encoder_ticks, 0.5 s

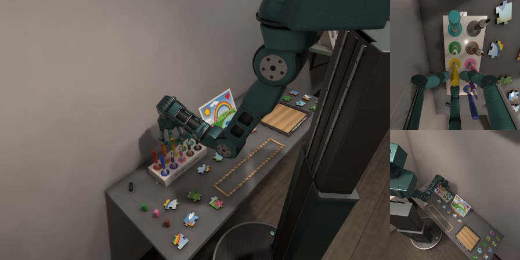R joints 26 15 98 -27 -82 -142, 444 -233 139, -1 -2 -100, -37 93 -1, 23, tips 0 -20 152, 17 10 152, -17 10 152. Torso joints 786. Base. Camera 204 564 873, 12 -76 -64, -99 -11 -7
2342,2218,3161,1744,1119,436,23,0,-20,152,17,10,152,-17,10,152,786,0,0,2048

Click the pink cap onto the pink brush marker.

2342,2230,3197,1747,1076,414,25,0,-20,152,18,10,152,-18,10,152,786,0,0,2048
